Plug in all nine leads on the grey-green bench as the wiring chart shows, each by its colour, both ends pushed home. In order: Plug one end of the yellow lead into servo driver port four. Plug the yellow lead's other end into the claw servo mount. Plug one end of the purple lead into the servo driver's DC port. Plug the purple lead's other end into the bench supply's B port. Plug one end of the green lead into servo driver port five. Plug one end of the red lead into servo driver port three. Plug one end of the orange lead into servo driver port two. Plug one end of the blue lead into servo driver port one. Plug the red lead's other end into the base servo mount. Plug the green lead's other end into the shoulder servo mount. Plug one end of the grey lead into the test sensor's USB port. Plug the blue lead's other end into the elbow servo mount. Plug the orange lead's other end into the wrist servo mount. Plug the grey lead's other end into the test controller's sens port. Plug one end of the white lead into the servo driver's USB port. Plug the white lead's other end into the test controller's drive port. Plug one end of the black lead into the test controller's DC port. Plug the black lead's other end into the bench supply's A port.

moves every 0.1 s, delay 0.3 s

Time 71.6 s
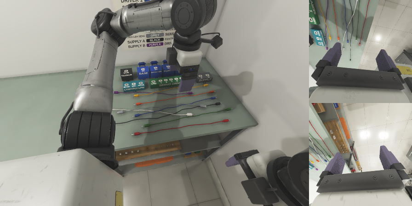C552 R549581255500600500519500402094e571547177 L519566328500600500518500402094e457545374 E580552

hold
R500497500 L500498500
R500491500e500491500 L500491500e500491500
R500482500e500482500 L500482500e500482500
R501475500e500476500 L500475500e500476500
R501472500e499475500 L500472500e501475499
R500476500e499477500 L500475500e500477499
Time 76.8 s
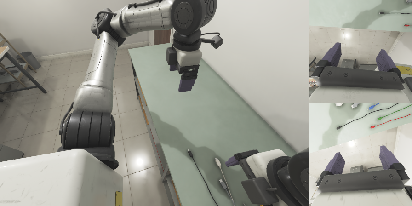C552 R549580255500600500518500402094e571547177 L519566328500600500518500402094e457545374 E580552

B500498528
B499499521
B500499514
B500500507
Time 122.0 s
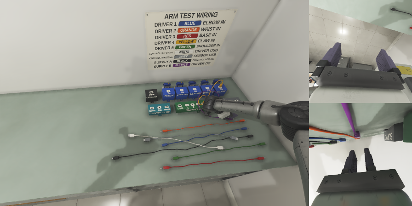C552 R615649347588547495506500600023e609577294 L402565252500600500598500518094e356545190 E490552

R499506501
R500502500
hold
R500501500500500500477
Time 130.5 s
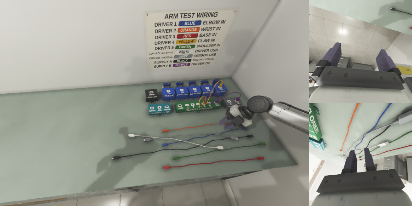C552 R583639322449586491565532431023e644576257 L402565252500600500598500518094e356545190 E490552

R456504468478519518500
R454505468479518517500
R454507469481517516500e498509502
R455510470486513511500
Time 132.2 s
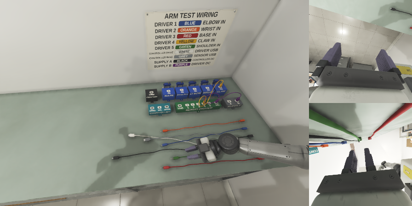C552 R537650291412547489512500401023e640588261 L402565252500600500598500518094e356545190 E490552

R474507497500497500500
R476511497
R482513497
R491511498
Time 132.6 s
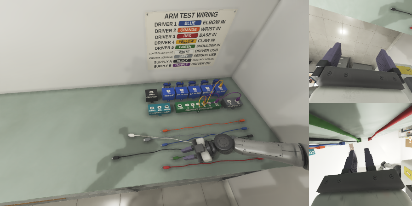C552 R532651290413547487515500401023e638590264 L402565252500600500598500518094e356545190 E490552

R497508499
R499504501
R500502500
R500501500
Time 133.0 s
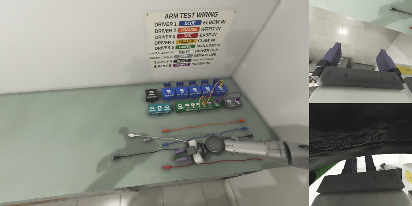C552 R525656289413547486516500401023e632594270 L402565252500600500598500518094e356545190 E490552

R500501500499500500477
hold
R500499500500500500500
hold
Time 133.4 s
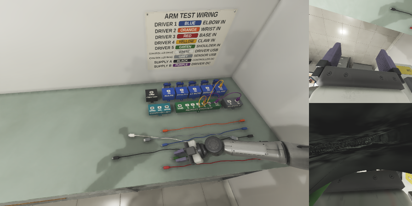C552 R525657289413547486516500401023e632595270 L402565252500600500598500518094e356545190 E490552

hold
hold
hold
hold
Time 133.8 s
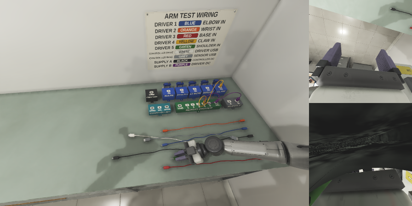C552 R525657289413547486516500401011e632595270 L402565252500600500598500518094e356545190 E490552

R500493500
R501484501e503486502
R505471506501499499500
R511463513503497498500
R520465523509491493500
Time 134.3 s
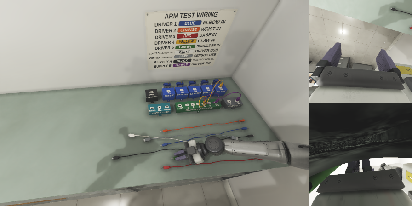C552 R525655289413547486516500401011e632594270 L402565252500600500598500518094e356545190 E490552

R528473531516486488500
R531482535521482484500
R531488535522481483500
R531492534522480482500
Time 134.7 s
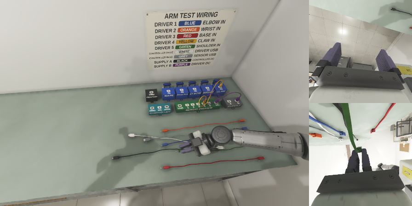C552 R531642296417554483524507403011e635584270 L402565252500600500598500518094e356545190 E490552

R531493535523480482500e496480507
R531494536523481482500
R532495537523481482500
R532496537522480482500
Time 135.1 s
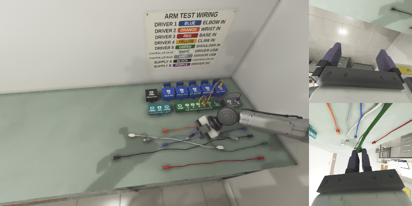C552 R544637310437576484553526419011e635575271 L402565252500600500598500518094e356545190 E490552

R531496537522480482500
R531496538523480483500
R531497538523480483500e497492503
R531498538523480482500e498493502
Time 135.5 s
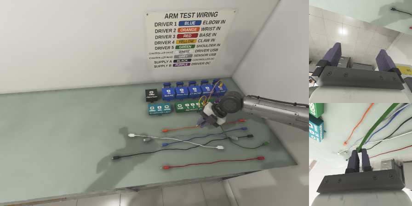C552 R557634325461592497579532447011e633569273 L402565252500600500598500518094e356545190 E490552

R530498539523481482500e498495502
R530498540523481482500e499498501
R530500540522481483500e499499501
R530503541518484486500
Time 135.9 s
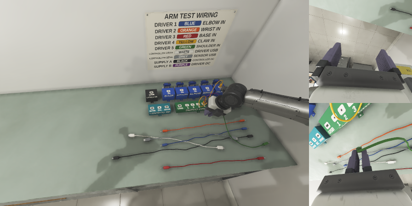C552 R569633341482596520596522481011e632566274 L402566252500600500598500518094e356545190 E490552

R528507541513489490500
R521513535507494495500
R513518526
R505517516
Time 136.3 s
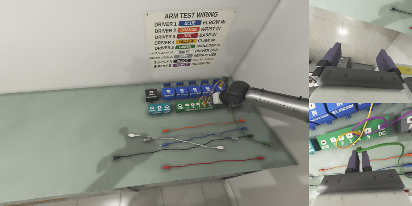C552 R582633357494590543600503507011e632565275 L402565252500600500598500518094e356545190 E490552

R501513508
R499508503
R500504501
hold
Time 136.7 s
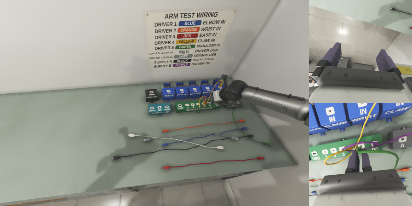C552 R587639367495588547599500511011e628568279 L402565252500600500598500518094e356545190 E490552

hold
hold
R500505500
R500510500
R500513500
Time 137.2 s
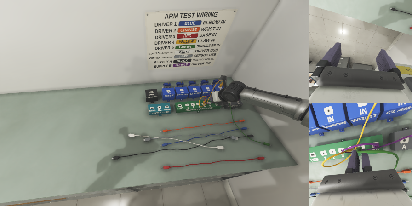C552 R587640367495588547599500511011e627569280 L402565252500600500598500518094e356545190 E490552

R500512499
R500510500
R500508500
R500508500e497499503
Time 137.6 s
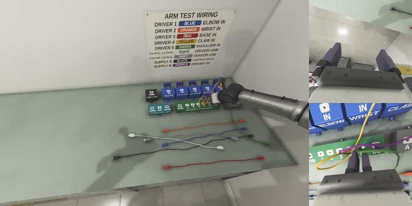C552 R587644367495588546599500511011e627571280 L402565252500600500598500518094e356545190 E490552

R500507500e497500503
R500505500
hold
hold
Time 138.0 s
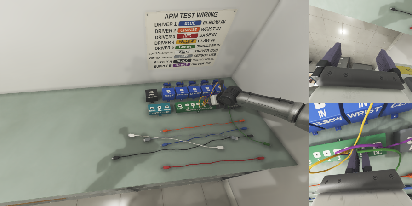C552 R587648367495588547599500511011e626572281 L402565252500600500598500518094e356545190 E490552

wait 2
R500505499
R500508498
R500510498
R500509498
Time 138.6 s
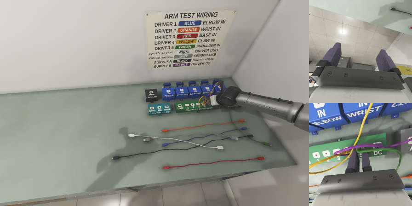C552 R587648367495588547599500511011e626572281 L402566252500600500598500518094e356545190 E490552

R500510498
R500511498
hold
hold
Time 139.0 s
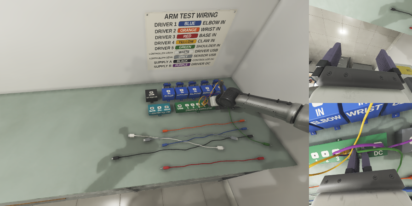C552 R587649367494588548599500511011e626573281 L402566252500600500598500518094e356545190 E490552

hold
R500504498
R500501498499500500511
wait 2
R500500498
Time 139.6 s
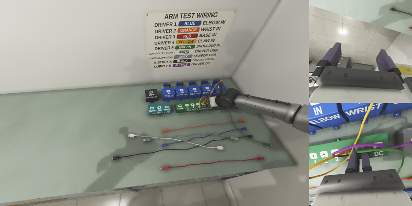C552 R587650367495588548599500511011e625573281 L402566252500600500598500518094e356545190 E490552

hold
hold
R500500498499500500500
hold
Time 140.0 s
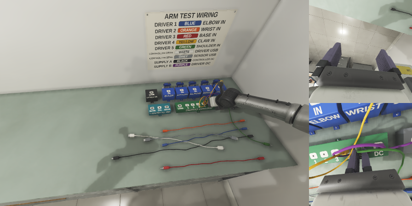C552 R587650367495588547599500511011e626573281 L402565252500600500598500518094e356545190 E490552

R500499500
R500494496
R500487491
R498478483499500500500
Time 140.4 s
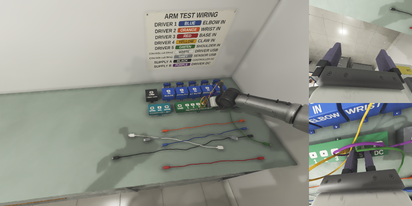C552 R587650367495588547599500511022e626573281 L402565252500600500598500518094e356545190 E490552

R493473474497502501504
R484477462491507506500e513486485
R476485454484513511500
R472493453478516514500
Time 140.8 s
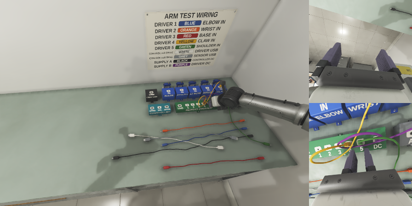C552 R586642360495589545600501510022e631570277 L402565252500600500598500518094e356545190 E490552

R470497457476517516500
R470501458475518516500
R470502459475518516500
R470502459475518516500
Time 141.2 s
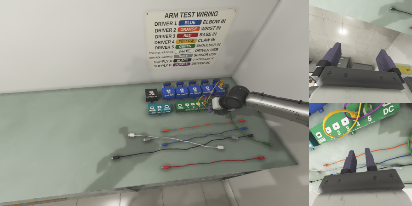C552 R577637344487596526598516491026e633566273 L402565252500600500598500518094e356545190 E490552

R470502460476518516500e502505498
R469502459476518516500e503506497
R469503460476518516500e503507497
R468504461475518516500
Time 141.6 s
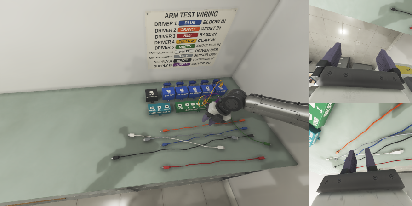C552 R565638327469595499587528459026e634568273 L402565252500600500598500518094e356545190 E490552

R468503462475519516500
R469503463476519516500
R469504463476518516500
R468505463476518516500
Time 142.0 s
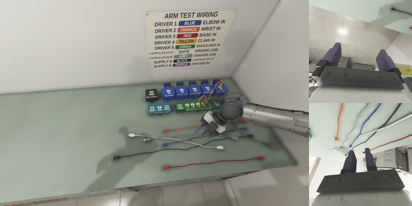C552 R552639311447582479567526430026e635571271 L402565252500600500598500518094e356545190 E490552

R467506464477518516500
R467509465482514513500
R469513467488509508500e493517505
R473516473494505504500e490514509
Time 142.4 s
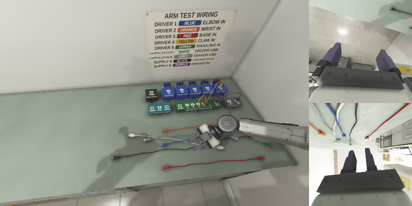C552 R539641296425560472542510410026e636578269 L402565252500600500598500518094e356545190 E490552

R479517482e488512511
R486514490
R492510495
R497506499
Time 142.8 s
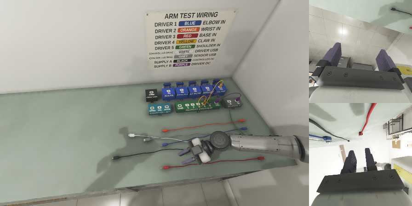C552 R527647284416547474530500405026e635585270 L402565252500600500598500518094e356545190 E490552

R499504500
hold
hold
hold
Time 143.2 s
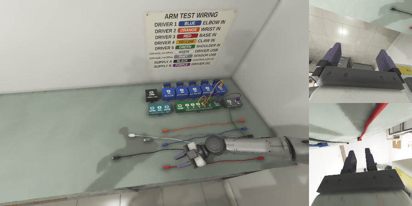C552 R524650282416547474530500405026e632589273 L402566252500600500598500518094e356545190 E490552

R495500498
R488501496
R479504494
R475507493499500501500
R477511493
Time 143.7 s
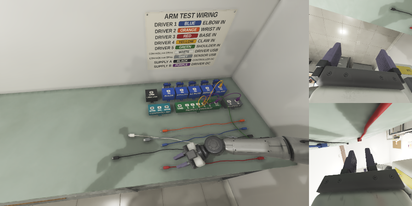C552 R522651281416547474530500405026e630589274 L402566252500600500598500518094e356545190 E490552

R483513494500501500500
R491511497
R497507499
R500504500
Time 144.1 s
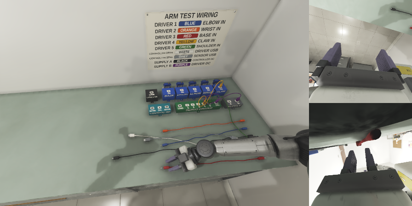C552 R513655278416547474530500404026e623594280 L402566252500600500598500518094e356545190 E490552

R500502500
hold
hold
R500500500500500500474
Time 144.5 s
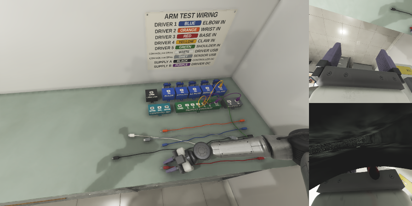C552 R512657278416547474529500404026e622595280 L402566252500600500598500518094e356545190 E490552

hold
hold
hold
hold
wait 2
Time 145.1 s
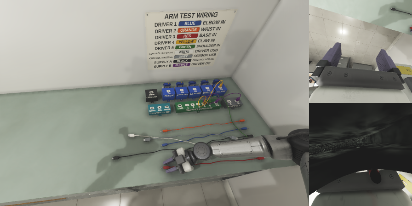C552 R512657278415547474529500404022e622595280 L402566252500600500598500518094e356545190 E490552

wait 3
R500493500
R501484501
R505472507501499500500
R509464513502497498500e508467502
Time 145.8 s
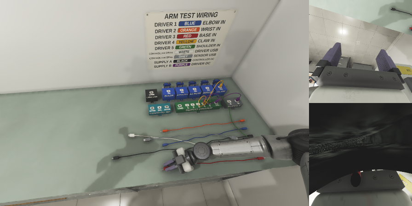C552 R512657278415547474529500404011e622595280 L402566252500600500598500518094e356545190 E490552

R518465525509493494500e507457503
R526472535516488489500e504455503
R529481540521484486500e500458504
R529487540523482484500
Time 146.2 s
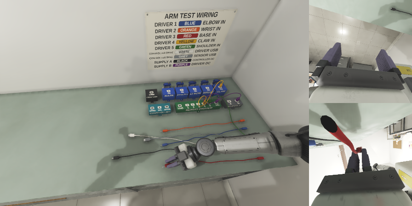C552 R515645282417549473532502405011e625582281 L402566252500600500598500518094e356545190 E490552

R529492540524481484500
R530494541524482484500
R530495541524482484500
R529495542524482483500e495485503
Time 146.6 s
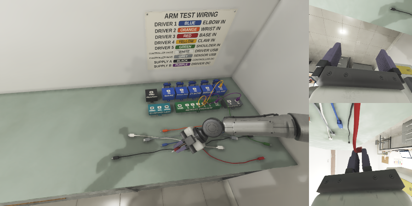C552 R525637295432568474551518416011e625569282 L402565252500600500598500518094e356545190 E490552

R529495543524481483500e495489503
R530496544524481484500
R530497544524482484500
R530497544525482484500e501498499
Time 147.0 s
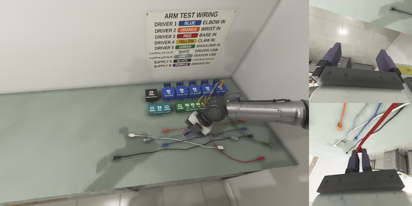C552 R537635312455588486575529440011e623561283 L402565252500600500598500518094e356545190 E490552

R529497544525482484500e500501500
R529498544524482483500
R528498545524482483500
R528499547523482485500e501508500
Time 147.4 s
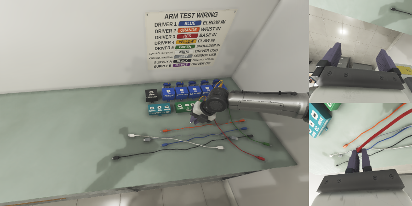C552 R549633330476597509593525472011e623558283 L402566252500600500598500518094e356545190 E490552

R527503547518486488500e501513501
R525509543512491492500
R518514536507496496500
R511518526
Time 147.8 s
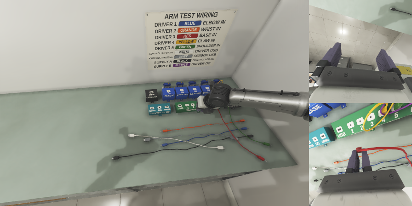C552 R560632348492593537600508502011e623559283 L402565252500600500598500518094e356545190 E490552

R505516515
R502513508
R500508503
hold
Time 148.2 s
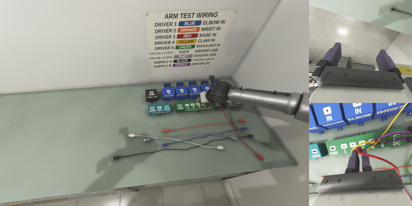C552 R568637363495588546599500511011e621564285 L402565252500600500598500518094e356545190 E490552

hold
R500501500
hold
hold
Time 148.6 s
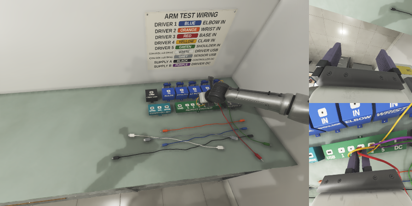C552 R569640365495588547599500511011e619566287 L402565252500600500598500518094e356545190 E490552

R500504500
R500509500
R500512500
R500512500
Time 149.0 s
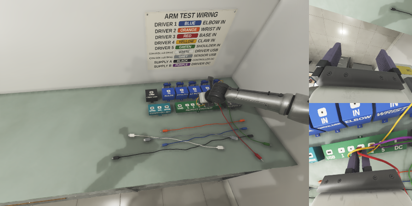C552 R569640365495588547599500511011e619566287 L402565252500600500598500518094e356545190 E490552

R500509500
R500508500
R500507500
R500508500e497501502
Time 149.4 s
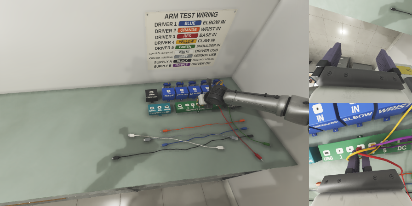C552 R569645365495588547599500511011e619568287 L402565252500600500598500518094e356545190 E490552

R500505500
hold
hold
R500505499
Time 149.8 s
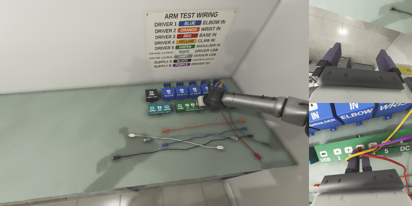C552 R569648365495588547599500511011e618569288 L402565252500600500598500518094e356545190 E490552

R500508499
R500509499
R500509499
R500510499
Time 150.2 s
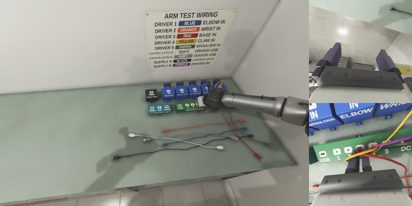C552 R569648365495588547599500511011e618569288 L402565252500600500598500518094e356545190 E490552

R500511498
hold
hold
hold
